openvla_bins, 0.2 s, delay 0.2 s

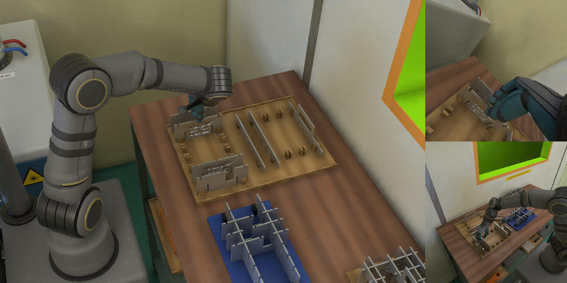R -37 -64 1352, 0 69 73, -33 -69 65, 10, tips 13 28 105, 17 51 106, 4 50 105. Base. Camera 1015, 0 -69 -72

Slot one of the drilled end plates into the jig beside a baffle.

128 129 129 128 128 128 31 128 128 128 128 128 128 128 128 128 128 128 128
